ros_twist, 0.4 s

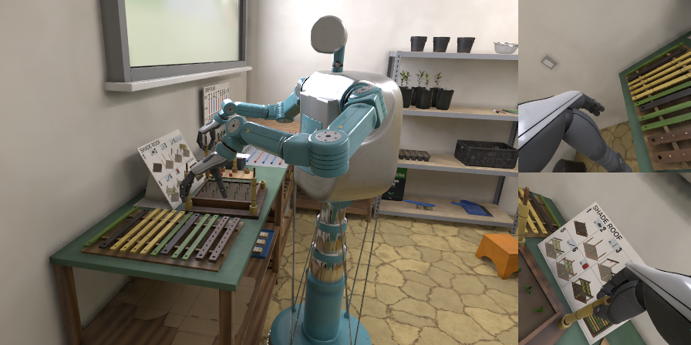R 448 -513 1009, 1 -2 -100, 100 -8 1, 12, tips 14 35 125, 21 61 126, 3 62 126. L 515 211 1052, 0 0 -100, -100 0 0, 96, tips 15 12 123, 21 -106 124, 4 -106 125. Base. Camera 584 1203 1456, -22 -92 -32, -98 22 3

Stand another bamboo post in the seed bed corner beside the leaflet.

right_twist: {linear: {x: -0.001, y: 0.001, z: -0.025}, angular: {x: -0.04, y: -0.02, z: 0.00}}
right_gripper: {position: 0.000}
right_thumb: {thumb_x: 0.000, thumb_y: 0.000, thumb_z: 0.000}
right_index: {index_x: 0.000, index_y: 0.000, index_z: 0.000}
right_middle: {middle_x: 0.000, middle_y: 0.000, middle_z: 0.000}
left_twist: {linear: {x: 0.000, y: 0.000, z: 0.000}, angular: {x: 0.00, y: 0.00, z: 0.00}}
left_gripper: {position: 0.096}
left_thumb: {thumb_x: 0.000, thumb_y: 0.000, thumb_z: 0.000}
left_index: {index_x: 0.000, index_y: 0.000, index_z: 0.000}
left_middle: {middle_x: 0.000, middle_y: 0.000, middle_z: 0.000}
cmd_vel: {linear: {x: 0.000, y: 0.000}, angular: {z: 0.000}}
